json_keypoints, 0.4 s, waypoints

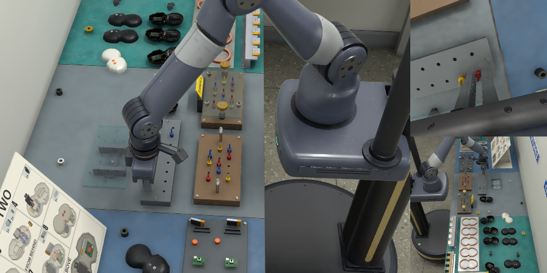R 481 220 848, 1 0 -100, 2 100 0, 13. Base. Camera 313 1020 1902, 3 -67 -74, -100 -5 0
{"arm": {"points": [479.7, 219.4, 967.6, 480.7, 203.3, 847.6, 481.4, 235.8, 847.7]}, "base": [0.0, 0.0, 0.000]}

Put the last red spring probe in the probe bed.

{"arm": {"points": [479.6, 219.0, 967.2, 481.0, 209.3, 847.2, 481.4, 229.3, 847.2]}}
